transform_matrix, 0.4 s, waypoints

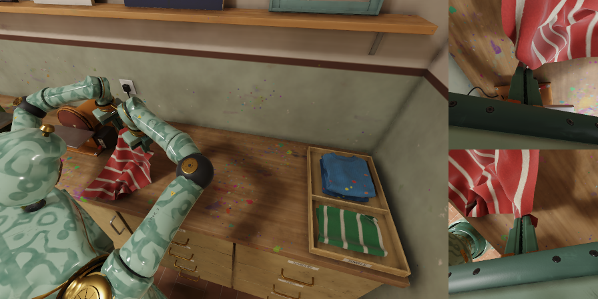R 459 110 195, 10 28 -96, 99 -9 8, 2. L 476 307 199, 14 16 -98, -99 9 -13, 2. Base. Camera 176 -494 738, 58 45 -68, 61 -80 -1
right matrix: 0.062 0.993 0.102 0.459 0.957 -0.088 0.278 0.110 0.285 0.080 -0.955 0.195; gripper: 0.002
left matrix: -0.065 -0.988 0.141 0.476 -0.983 0.087 0.161 0.307 -0.171 -0.128 -0.977 0.199; gripper: 0.002
base: 0.000 0.000 0.000

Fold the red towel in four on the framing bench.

right matrix: 0.276 0.945 0.173 0.438 0.925 -0.310 0.218 0.079 0.260 0.100 -0.960 0.260
left matrix: -0.275 -0.931 0.239 0.506 -0.942 0.311 0.127 0.285 -0.193 -0.190 -0.963 0.265; gripper: 0.000
